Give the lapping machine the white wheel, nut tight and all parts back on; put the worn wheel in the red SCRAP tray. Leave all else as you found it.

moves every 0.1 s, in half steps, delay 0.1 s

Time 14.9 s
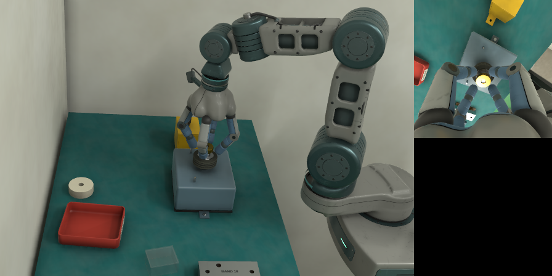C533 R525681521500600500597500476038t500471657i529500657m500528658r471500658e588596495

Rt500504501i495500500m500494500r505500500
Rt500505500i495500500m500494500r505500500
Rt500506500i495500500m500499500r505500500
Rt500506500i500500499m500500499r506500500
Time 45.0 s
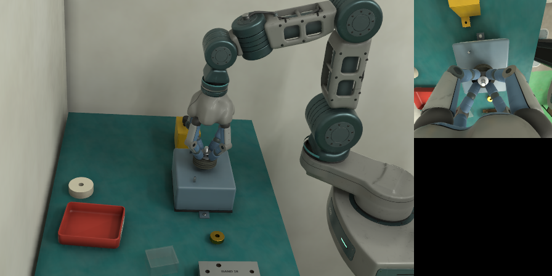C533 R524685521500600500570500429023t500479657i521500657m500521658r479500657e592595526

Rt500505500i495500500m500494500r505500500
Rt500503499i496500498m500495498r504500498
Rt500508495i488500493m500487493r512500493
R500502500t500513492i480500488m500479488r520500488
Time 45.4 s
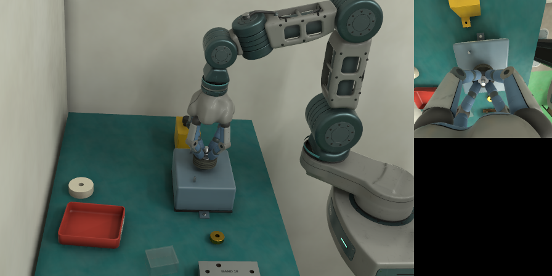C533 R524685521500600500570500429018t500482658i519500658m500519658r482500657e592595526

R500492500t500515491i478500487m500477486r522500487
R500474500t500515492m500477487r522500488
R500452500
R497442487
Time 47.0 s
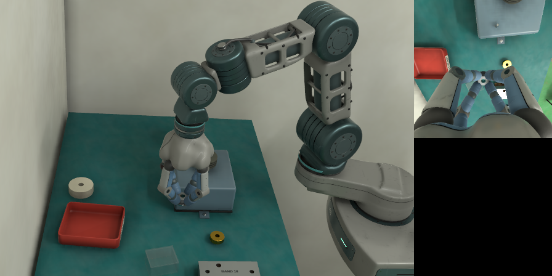C533 R511690477501600501570500429018t500482657i519500657m500519658r482500657e572599504

R497596493
R500584500
R502566502
R501546504
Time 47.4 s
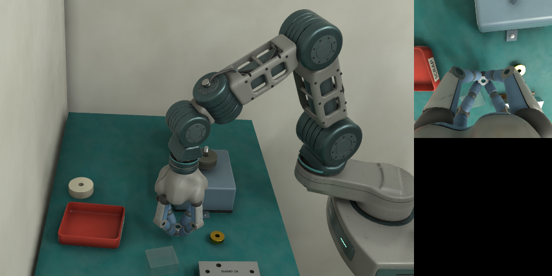C533 R511707475500600500570500429018t500482657i519500657m500519658r482500657e565602500

R501532504
R502520502
hold
hold
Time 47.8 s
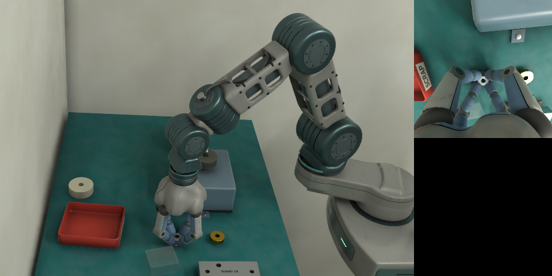C533 R511712476500600500570500429018t500482657i519500657m500519658r482500657e563603500

hold
Rt500511494i482500490m500481489r518500490
Rt500496498i499500496m500498496r501500496
Rt500480500i519500500m500518499r481500500
Rt500475501i526500501m500525500r474500501
Rt500478502i525500502m500526502r474500502
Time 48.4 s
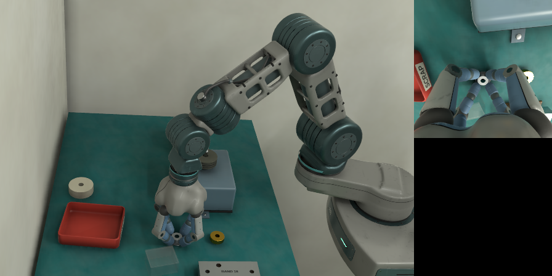C533 R511712476500600500570500429046t500466657i532500657m500531657r469500657e563603500

R498496500i514500501m500514501r486500501
R498478500t500496500i505500500r495500500
R500454500
R502428500
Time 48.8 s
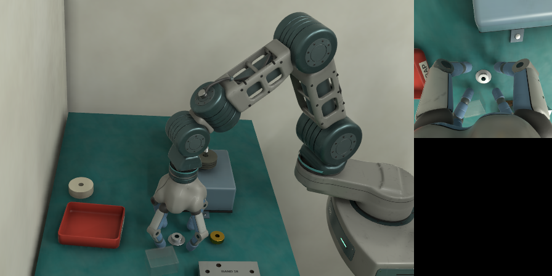C533 R511708476500600500570500429070t500455658i545500658m500544658r455500658e565602501

R502410502
R502402511
R505402522
R513410542
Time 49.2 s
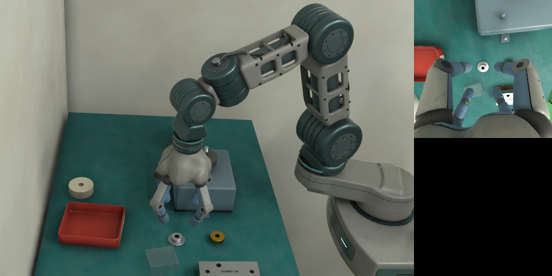C533 R511688478500600500570500429070t500455657i545500658m500545658r455500658e574598505

R519420560
R523440577
R527458588
R529476597
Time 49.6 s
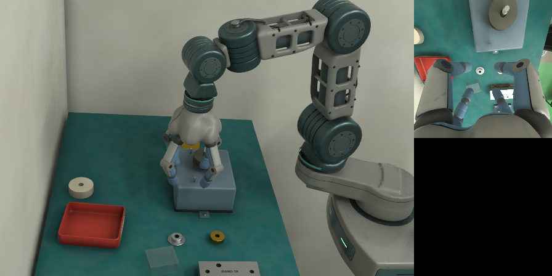C533 R516675493500600500570500429070t500455657i545500658m500545658r455500658e584596514

R531488599
R531498599
R530504595
R523518577
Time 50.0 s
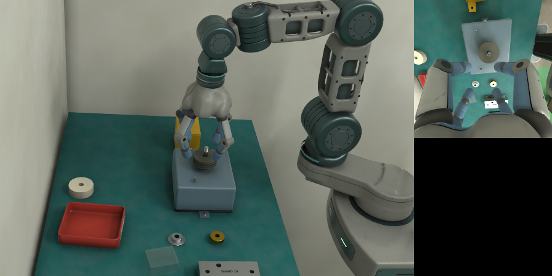C533 R522673514500600500570500429070t500455657i545500658m500545658r455500658e593595523

R517536553
R508552527
R504558509
R500554500
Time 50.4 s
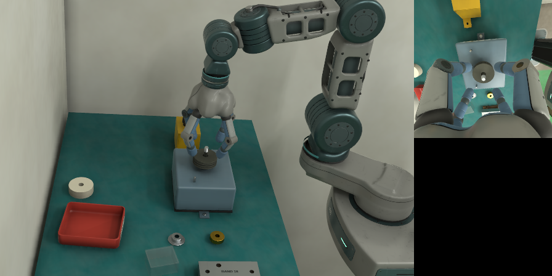C533 R524683521500600500570500429070t500455657i545500658m500545658r455500658e593595525

R500544498
R500524500
R500508500
hold
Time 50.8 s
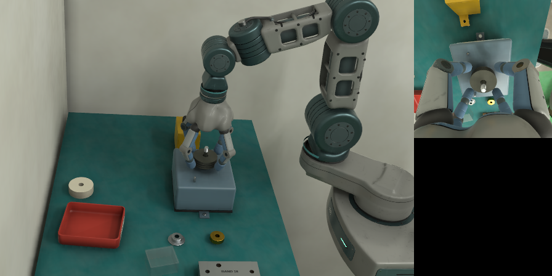C533 R524689521500600500570500429070t500455657i545500658m500545658r455500658e590595525

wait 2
Rt500505500i495500500m500495500r505500500
hold
Rt500505500i495500500m500495500r505500500
Rt500505500i495500500m500495500r505500500
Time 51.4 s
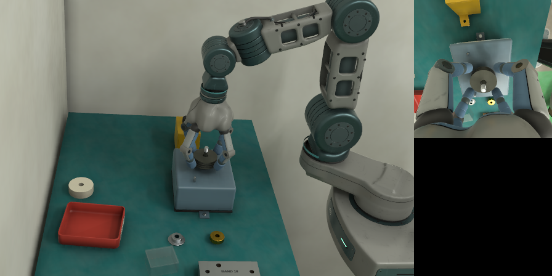C533 R524689521500600500570500429062t500459657i541500658m500541658r459500658e591595525

Rt500505500i495500500m500495500r505500500
Rt500505500i495500500m500495500r505500500
Rt500502500i495500500m500498500r505500500
Rt500504499i494500498m500494498r506500498
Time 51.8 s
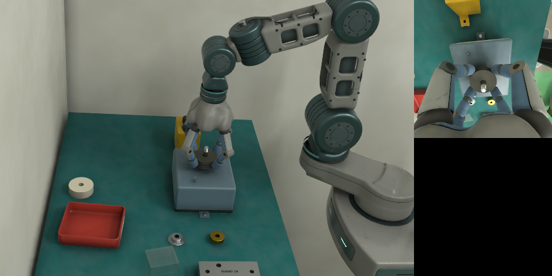C533 R524689521500600500570500429054t500464658i537500658m500537658r464500658e591595525

Rt500511496i483500494m500482494r517500494
R500498500t500519493i472500488m500471488r527500488
R500492500t500520492i469500486m500469486r530500486
R500484500
R500470500t500519492
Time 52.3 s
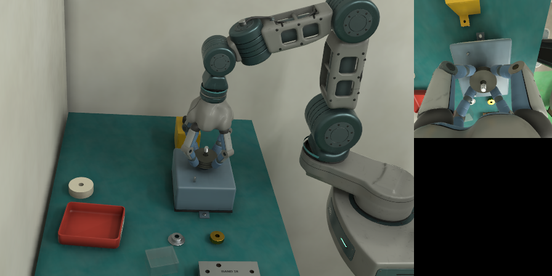C533 R524688521500600500570500429051t500466657i535500657m500535657r466500657e591595525

R500456500
R500446500
R497444497
R475448482
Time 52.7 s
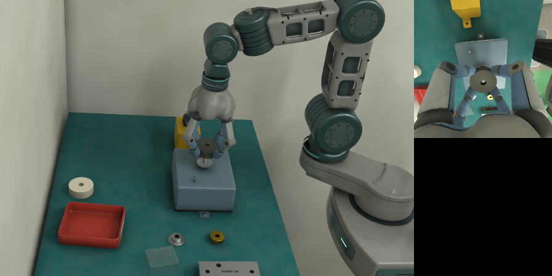C533 R524677521500600500570500429050t500466657i535500657m500535657r466500657e594595525

R448456466
R425478450
R413502441
R408514438
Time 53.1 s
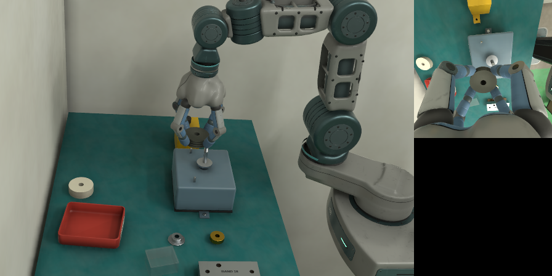C533 R513671513500600500570500429050t500466657i535500657m500535657r466500657e581596520

R408518438
R410524438
R410530438
R411538441
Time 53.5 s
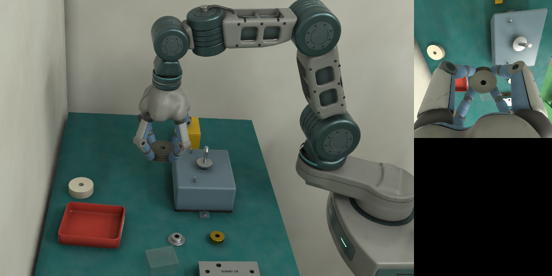C533 R492676498501600500570499429050t500466657i535500657m500535657r466500657e562603511

R415544441
R416554444500498502500
R420560447
R429564453
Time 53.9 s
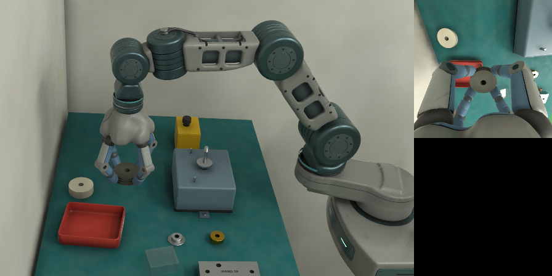C533 R476685488501600500571499430050t500466657i535500657m500535657r466500657e544616501

R438562459
R454550469
R468536478
R484518490
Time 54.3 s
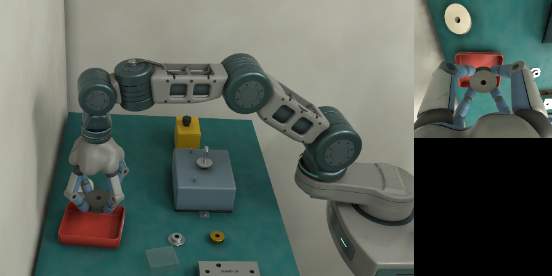C533 R465697480501600500571499430050t500466657i535500657m500535657r466500657e535629494

hold
hold
hold
hold
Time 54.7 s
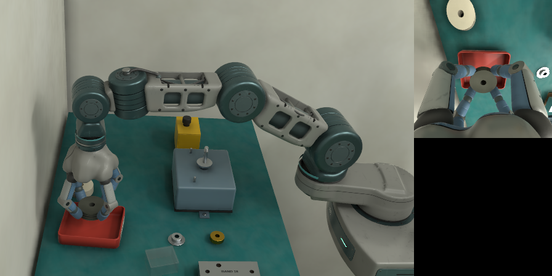C533 R464698479500600500571500430050t500466657i535500657m500535657r466500657e534630494

R500520500500502500500
R500540500500504500500
R500550502500504500500
R502546502
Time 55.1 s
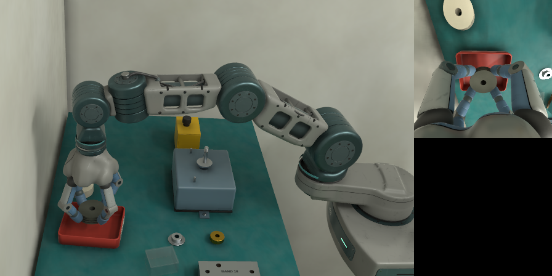C533 R464704479500600500570500428050t500466657i535500657m500535657r466500657e534631494

R502536502
R500526500
R500514500
hold
